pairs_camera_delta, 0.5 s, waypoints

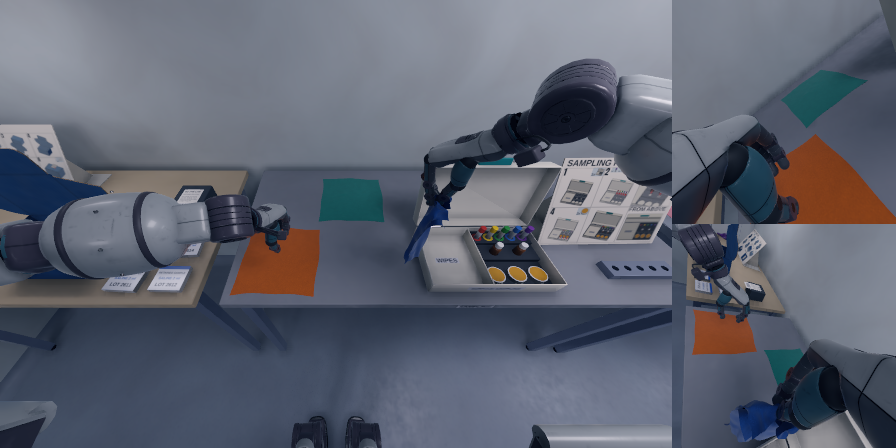R 233 -61 516, 5 68 73, -70 -50 51, 0, tips 19 51 154, 32 65 156, 5 65 155. L -170 46 681, 0 64 77, -13 76 -63, 42, tips 21 -27 153, 30 -89 154, 6 -89 154. Base. Head 0 50. Camera 672, 0 -64 -77

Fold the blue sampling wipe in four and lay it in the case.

R: position x=-65 y=+0 z=+5 rotation rx=+0.7 ry=-10.4 rz=-11.1 thumb thumb_x=+6 thumb_y=+31 thumb_z=-13 index index_x=-4 index_y=-22 index_z=-10 middle middle_x=+2 middle_y=-11 middle_z=-6 | L: position x=+0 y=+0 z=+0 rotation rx=+0.0 ry=+0.0 rz=+0.0 grip=+1 thumb thumb_x=+0 thumb_y=+0 thumb_z=+0 index index_x=+0 index_y=+0 index_z=+0 middle middle_x=+0 middle_y=+0 middle_z=+0 | base forward=+0 left=+0 turn_left=+0.0 | head pan=-0.1 tilt=+0.0
